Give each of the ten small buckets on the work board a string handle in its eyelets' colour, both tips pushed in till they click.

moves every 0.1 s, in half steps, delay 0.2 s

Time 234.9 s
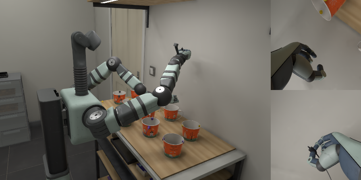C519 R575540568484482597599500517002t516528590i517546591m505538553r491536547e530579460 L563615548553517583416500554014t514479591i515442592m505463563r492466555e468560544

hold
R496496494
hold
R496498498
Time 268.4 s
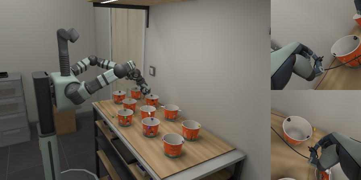C519 R521633615488597520599512504002t515528590i516546592m505538552r491536547e477571545 L519632660540590482408539495001t516471590i515453592m505463553r492463547e408580676

hold
hold
hold
R498498499
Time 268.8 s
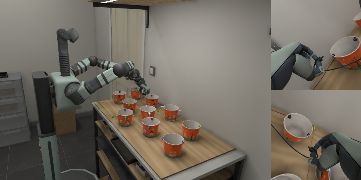C519 R519634614488598516599512503002t515528590i516546592m505538552r491536547e476570546 L519633659540589478408539493001t516471590i515453592m505463553r492463547e409581676

hold
hold
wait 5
Lt500485492i504516488
hold
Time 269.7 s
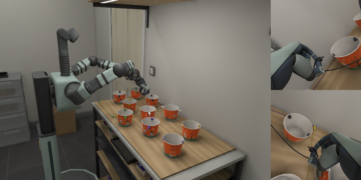C519 R519634614488598517599512503002t515528590i516546592m505538553r491536547e476570546 L519633659540589479408539493001t516471590i515453592m505463553r492463547e409581676

hold
R505510498497504501500 L506512496502500501500
R517526497496512500500e495506531 L519530494504500500500
R530542497493516501500e497514546 L532550494506502501500
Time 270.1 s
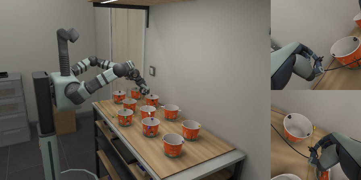C519 R520634614488598516599512503002t515528590i516546592m505538552r491536547e476570546 L519633659540589479408539493001t515471590i515453592m505463553r492463547e409581676

R542550497491518500500 L543558495509500500500
R548550497494514499500 L549554496507500499500
R549540500496508498500 L551542497504500500500
R546526503498504499500 L546528494
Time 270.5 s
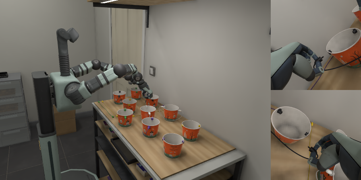C519 R526642614488598513599513492002t515528590i516546592m505538552r491536547e476573554 L525642659539590482408539495001t515471590i515453592m505463553r492463547e416588671

R538516505 L538518492
R523508507 L523508494
hold
R498500499
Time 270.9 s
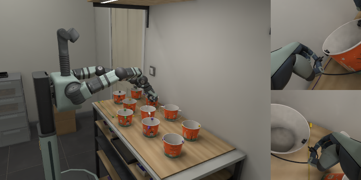C519 R537649615489599511599512488002t515528590i516546592m505538552r491536547e476580561 L537650658539591484408538496001t515471590i515453592m505463553r492463547e425599661

L494498499
R496498498
hold
hold
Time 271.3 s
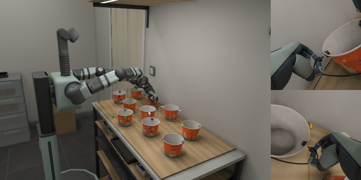C519 R537649615489599512599512488002t515528590i516546592m505538552r491536547e476581562 L538650658539591484408539496001t515471590i515453592m505463553r492463547e426601659

hold
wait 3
R496498503 L495498497500496500500
R496498504 L494498495500494500500
R495498506 L493496492
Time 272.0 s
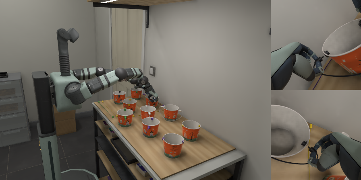C519 R538649615489599512599512488002t515528590i516546592m505538552r491536547e476581563 L538650658539591484408539496001t515471590i515453592m505463553r492463547e426601659

R496498507 L496496491500498500500
R496498509 L496498489
R497500510 L496500487
hold
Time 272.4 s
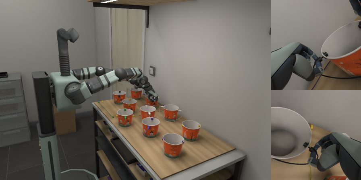C519 R537649617489599511599512488002t515528590i516546592m505538552r491536547e476582564 L537650656539591485408539493001t514471590i515453592m505463553r492463547e426599659

R496498504t504515492
L496500491
hold
hold
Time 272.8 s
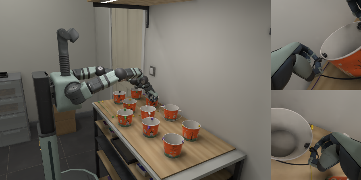C519 R538649618489599511599512488001t514528590i516546592m505538553r491536547e475582566 L537650656539591485408539493001t513471590i515453592m505463553r492463547e426599659

hold
hold
hold
hold
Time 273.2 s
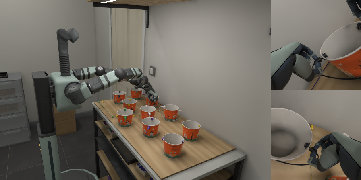C519 R538649618489599511599512488001t515528590i516546592m505538552r491536547e475582566 L537650656539591485408539493001t513471590i515453592m505463553r492463547e426599659

hold
hold
hold
hold
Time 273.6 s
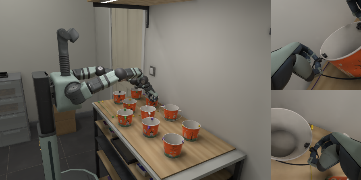C519 R538649618489599511599512488001t515528590i516546592m505538552r491536547e475582566 L537650656539591485408539493001t512471590i515453592m505463553r492463547e426599659

hold
hold
R496500503502498514500 L496500491499500484500
R497502505501498525500 L494500490499500475500
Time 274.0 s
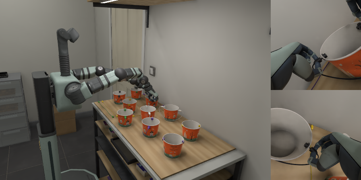C519 R538649618489599511599512488001t515528590i516546592m505538552r491536547e475582566 L537650656539591485408539493001t512471590i515453592m505463553r492463547e426599659

R496500507501496507500 L496502491499500493500t505485493i504517487
R493498510503494481500 L498502490497502519500
R491498504504496466500 L501502485499502533500
R492498503503498468500e510494471 L500502482500502531500
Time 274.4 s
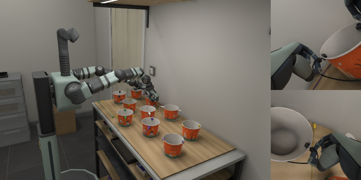C519 R538649618483598511598518489001t515528590i516546592m505538552r491536547e474585569 L537650656545588485411545492000t512471590i515453592m505463553r492463547e424599662

R495498506502498492500 L495500484500500509500
R497498510501498516500 L493500487499500484500
R494496513500498518500 L493500492498502481500
L494500490
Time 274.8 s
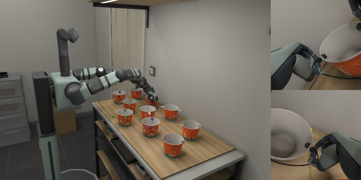C519 R538650617495599513599506490001t515528590i516546592m505538552r491536547e477582562 L537650655534593486406533492001t512471590i516453592m505463553r492463547e428600654

hold
hold
Lt506485492
hold
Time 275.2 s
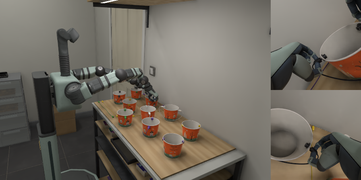C519 R538649618489599512599512490001t515528590i516546591m505538552r491536547e476583564 L537650656540591485408539492001t512471590i516453592m505463553r492463547e426599659

hold
R494498508e493500514
Re487490516
R494498508e484484519
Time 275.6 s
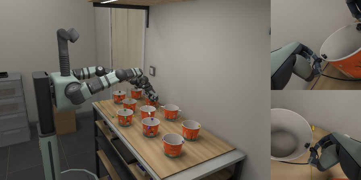C519 R538649618489599512599512490001t515528590i516546591m505538552r491536547e476583564 L537650656540591485408539492001t512471590i516453592m505463553r492463547e426599659

Re482484522
Re481484520 Lt507485492
Re481486520
R495498506503498504500e484490523 L496500485500500496500
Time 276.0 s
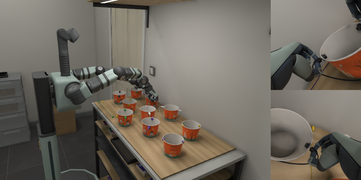C519 R538649618489599512599512490001t515528590i516546592m505538552r491536547e474579566 L537650656540591485408539492001t512471590i516453592m505463553r492463547e426599659

R496498507501496516500e488510528 L495502484501496485500e493514519
R496498507499494529500 L493500483501492471500
R497500510500494536500 L492500485500490464500
R496500512501494530500 L495500484497490470500
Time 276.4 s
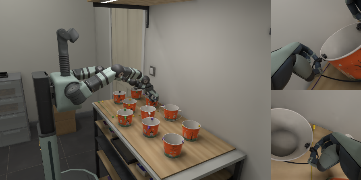C519 R538649618482598512598520491001t515528590i516546592m505538552r491536547e471576569 L537650655547588487412545490001t513471590i516453592m505463553r492463547e425599661

R493498510502494505500 L497502483496494496500
R490498506502496479500 L499500479496500521500
R488496505502498465500 L500498478499502533500
R490496506503498463500 L499500479497502537500
